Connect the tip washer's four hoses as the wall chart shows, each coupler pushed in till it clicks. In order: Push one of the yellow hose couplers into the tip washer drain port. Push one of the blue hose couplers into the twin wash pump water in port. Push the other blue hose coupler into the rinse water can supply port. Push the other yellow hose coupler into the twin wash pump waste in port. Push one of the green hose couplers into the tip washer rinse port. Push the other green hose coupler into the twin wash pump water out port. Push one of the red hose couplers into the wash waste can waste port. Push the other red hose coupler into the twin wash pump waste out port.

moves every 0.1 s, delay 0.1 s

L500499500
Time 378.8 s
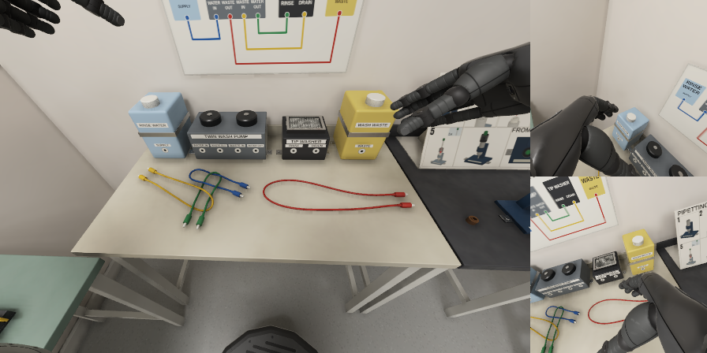C546 R553535314428568517543524587096t515488623i521606624m504606625r487607622l472604602e631541248 L443504330525564573592508462096t515512623i521394624m504394625r487393622l472396602e389495248 E513539

E498490
E493465
R500499499 E486434
E482412
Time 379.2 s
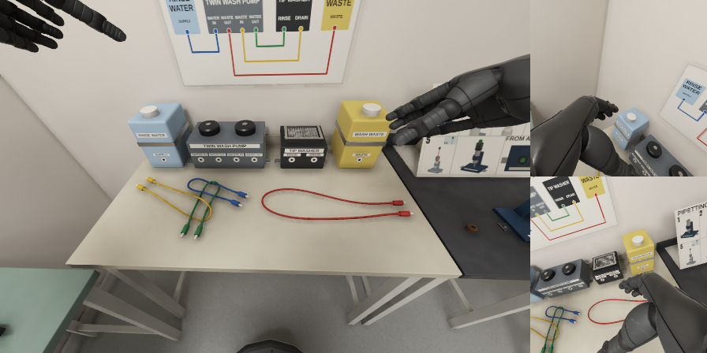C540 R550537313428568515541524588096t515488623i521606624m504606625r487607622l472604602e631544249 L441507327523564573593507464096t515512623i521394624m504394625r487393622l472396602e389498244 E512532

E481409
E485429
hold
hold
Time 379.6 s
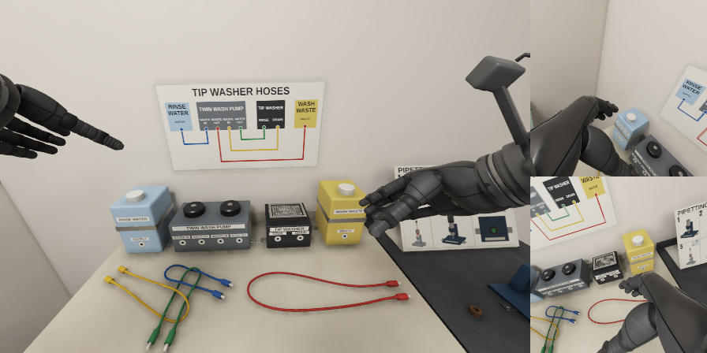C521 R544545313427568510535524591096t515488623i521606624m504606625r487607622l472604602e629551255 L434515320518564575595508470096t515512623i521394624m504394625r487393622l472396602e387506233 E508514

hold
hold
hold
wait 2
E501508
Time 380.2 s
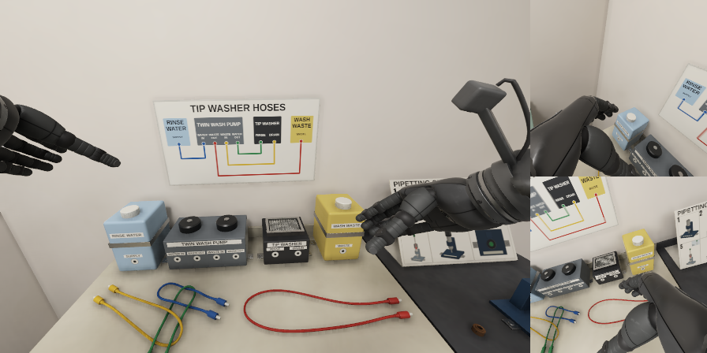C520 R544546313427568510535524591096t515488623i521606624m504606625r487607622l472604602e629552256 L434515320518564575595508471096t515512623i521394624m504394625r487393622l472396602e387507233 E507513

E504532
E508564
E512594
E513607
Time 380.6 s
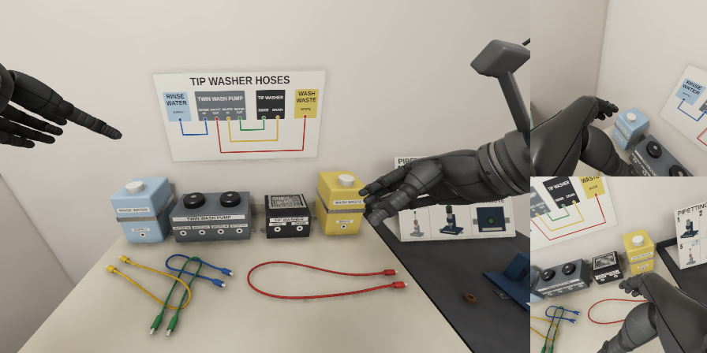C532 R546541314427568512537524590096t515488623i521606624m504606625r487607622l472604602e630547254 L436510323520564574595508468096t515512623i521394624m504394625r487393622l472396602e388501237 E509525

E512599
E509572
hold
hold
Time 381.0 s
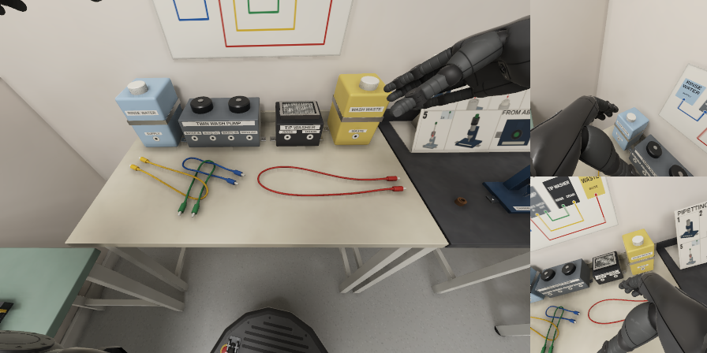C552 R550533316428568515541524588096t515488623i521606624m504606625r487607622l472604602e631539253 L441502330523564573593507464096t515512623i521394624m504394625r487393622l472396602e389493246 E511545

hold
hold
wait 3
B501502504
B504507515
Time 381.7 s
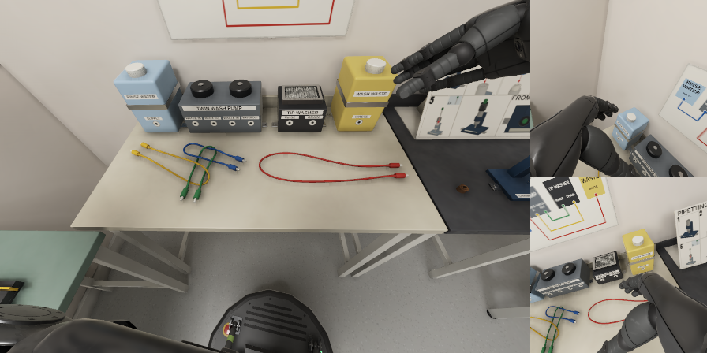C553 R550532317428568515541524588096t515488623i521606624m504606625r487607622l472604602e631538253 L441502331523564573593508464096t515512623i521394624m504394625r487393622l472396602e388493247 E512546

B507515530
B510523544
B513530556
B515534565
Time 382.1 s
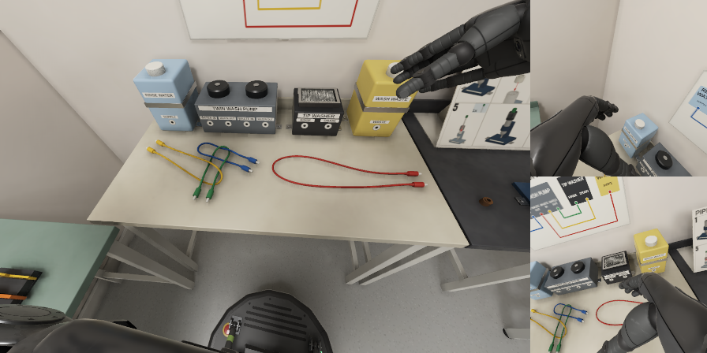C553 R550532317428568515541524588096t515488623i521606624m504606625r487607622l472604602e627538258 L440501331523564573593508464096t515512623i521394624m504394625r487393622l472396602e385493246 E511546

B516538572
B516539575
B517539576
B516537573
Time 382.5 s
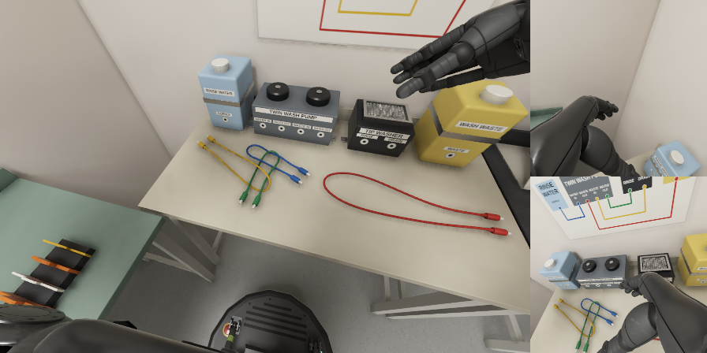C553 R550532317428568515541524588096t515488623i521606624m504606625r487607622l472604602e628538258 L441502331523564573593508464096t515512623i521394624m504394625r487393622l472396602e386493245 E512546

L500499498 B515534566
B512529556
B510523544
B507515530
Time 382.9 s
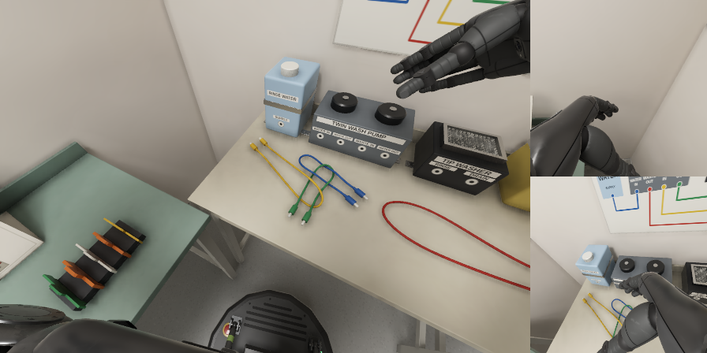C553 R551532316428568515541524588096t515488623i521606624m504606625r487607622l472604602e630538254 L441502330524564573593507464096t515512623i521394624m504394625r487393622l472396602e388493245 E512546

B504508515
hold
hold
hold
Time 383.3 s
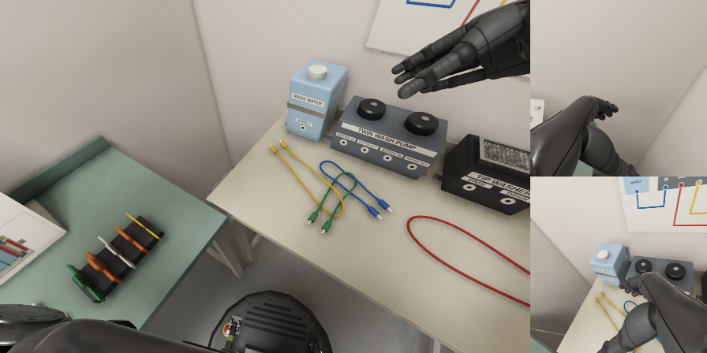C553 R551532316428568515541524588096t515488623i521606624m504606625r487607622l472604602e632539252 L441502330523564573593508464096t515512623i521394624m504394625r487393622l472396602e389493247 E512546

hold
hold
hold
hold
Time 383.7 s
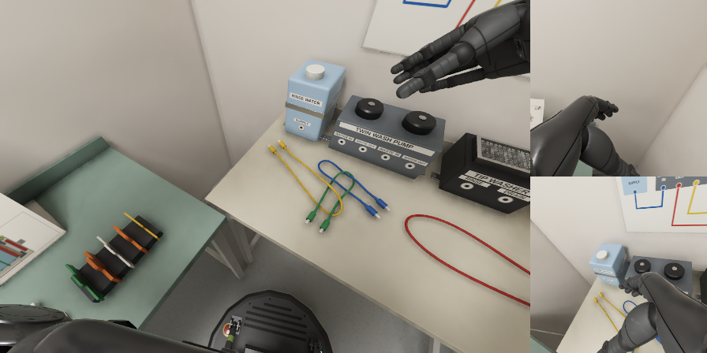C553 R551532317428568515541524588096t515488623i521606624m504606625r487607622l472604602e631538253 L441502331523564573593507464096t515512623i521394624m504394625r487393622l472396602e389493247 E512546

hold
hold
Rr500497501
Ri501500500m501500500r500476499l501488505
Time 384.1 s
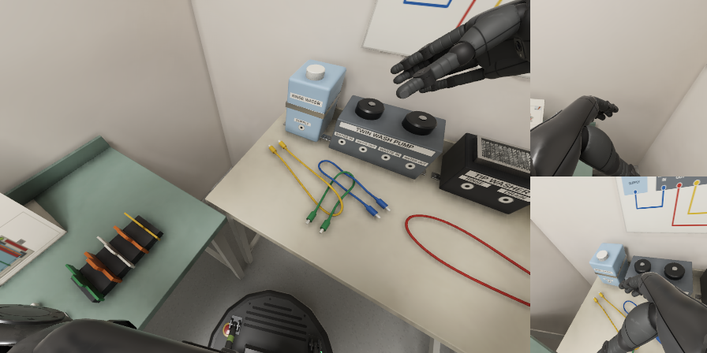C553 R550532317428568515541524588096t515488623i521606624m504606625r487606622l472604602e631538253 L441502331523564573593507464096t515512623i521394624m504394625r487393622l472396602e389493247 E512546

Ri502500500m502500500r501442481l505457504
Ri502500500r502440455l507437480
Rr502462451l505450456
Rr501489467l503478458
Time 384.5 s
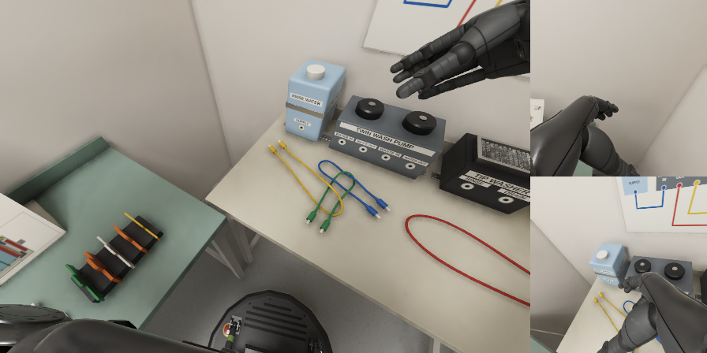C553 R550532317428568515541524588096t515488623i523605624m506606625r489541582l478540585e631538253 L441502331523564573593507464096t515512623i521394624m504394625r487393622l472396602e389493247 E512546

Rr501499488
hold
R499502501501501499500t500503501i501493501m500496500r500501496l500501495
R494510507502504494500t500509501i501488501m500491500l500501496
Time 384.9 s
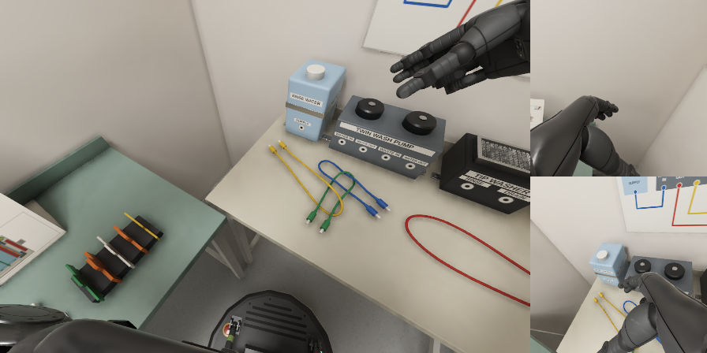C553 R550533317428568516541523588096t515488623i523604625m506606625r490540569l479539562e631538253 L441502331523564573593508464096t515512623i521394624m504394625r487393622l472396602e389493247 E512546

R489520514504508489500t500511501i500486501m500488500
R482531522506512484500t500511500i500488500m500488500r500500499
R478540527508515482500t500512500i500489500m500488500
R474545531507516481500t500512500i500489500m500488500
